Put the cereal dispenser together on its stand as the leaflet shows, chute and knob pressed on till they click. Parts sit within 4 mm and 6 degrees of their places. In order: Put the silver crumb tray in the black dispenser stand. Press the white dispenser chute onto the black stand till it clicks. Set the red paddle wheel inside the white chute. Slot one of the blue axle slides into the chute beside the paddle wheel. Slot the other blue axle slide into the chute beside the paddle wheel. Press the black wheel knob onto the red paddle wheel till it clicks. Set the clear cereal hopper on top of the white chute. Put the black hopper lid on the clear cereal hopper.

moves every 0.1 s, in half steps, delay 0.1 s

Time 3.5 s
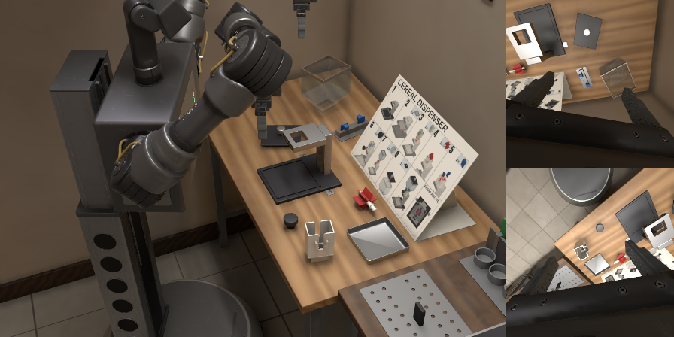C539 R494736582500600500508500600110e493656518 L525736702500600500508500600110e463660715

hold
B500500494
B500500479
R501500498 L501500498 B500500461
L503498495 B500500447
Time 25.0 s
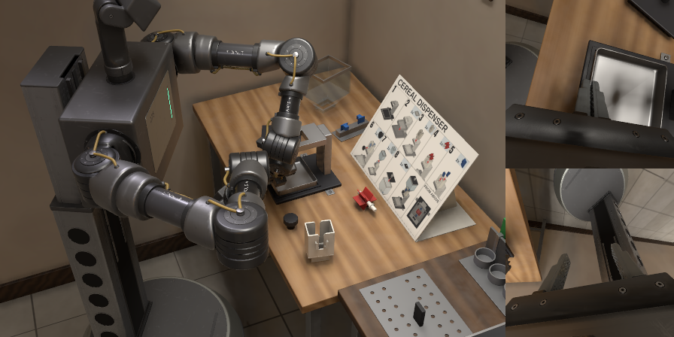C539 R462791554459585534436500423068e482718470 L496828636484583554594496534002e518723635

hold
hold
hold
L501478492
L504458482
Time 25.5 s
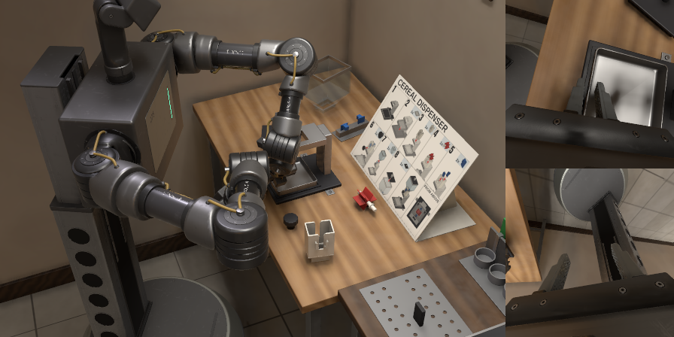C539 R462791554459585534436500423068e482718470 L496829636483583554594497534018e518723635

L509454467498502499500
L511466450494502499540
L521474424487504499540
L528476405484504497540e487468461
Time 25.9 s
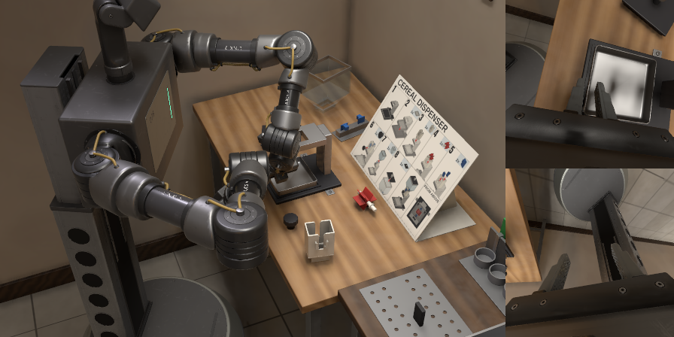C539 R462791554459585534436500423068e482718470 L498821629484584552594497534018e517717633

L535472393479508497540e481464454
L540466391477508496540
L548460394475510497539
L552456400473510497500
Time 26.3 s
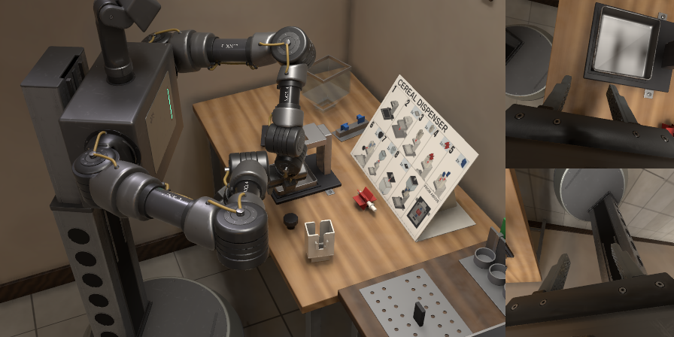C539 R462791554459585534436500423068e482718470 L504815609487590542596500530065e514710625

L553456407471510496500
L554454404470510493500
L552456399470512493500
L551462398473512492500e486478474
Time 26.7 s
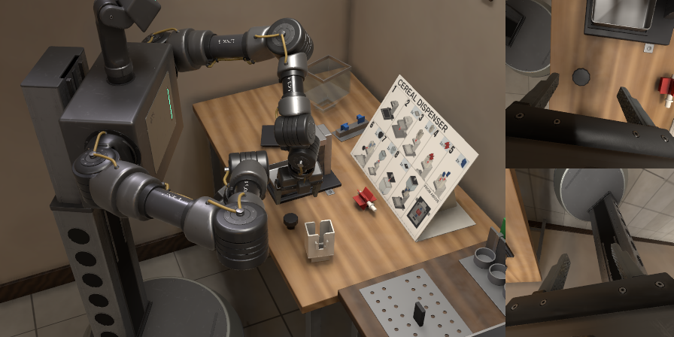C539 R462791554459585534436500423068e482718470 L515806589492597524597502523096e512704623

L546472393475510493500e483488464
L540482397476508494500
L528492414480508495500
L518500440485506495500
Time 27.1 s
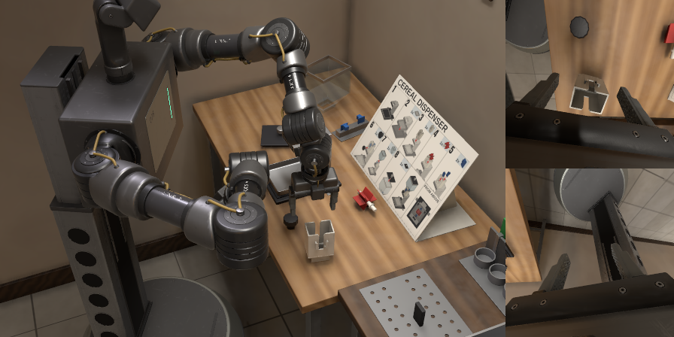C539 R462791554459585534436500423068e482718470 L524800568498600508599501515096e509701616

L510502469491504496500
L502502490
hold
hold
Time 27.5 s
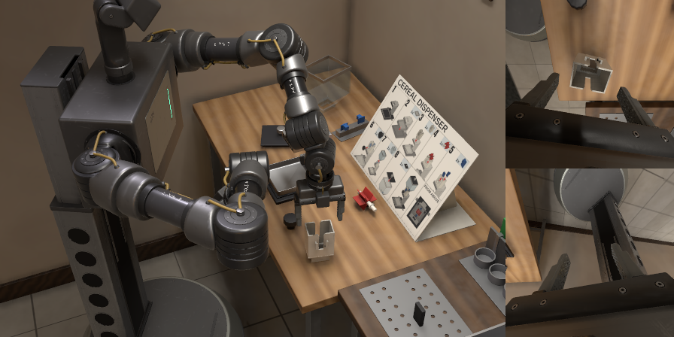C539 R462791554459585534436500423068e482718470 L527800560500600501599500512096e508703613

hold
L501524503
L501548503497498501500
L500562500
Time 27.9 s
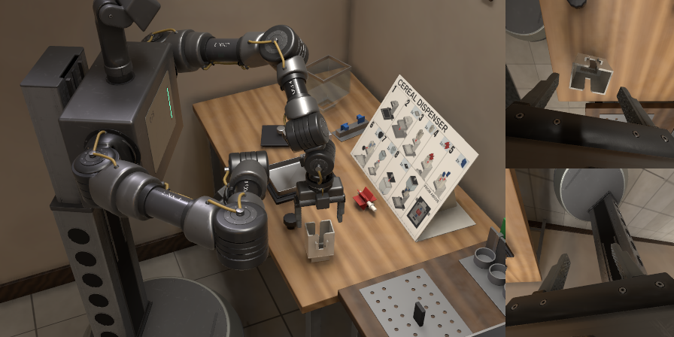C539 R462791554459585534436500423068e482718470 L527803561500600501599500512096e508704613

L502560501e509552500
L500554500e506550496
L499546502
L500528500
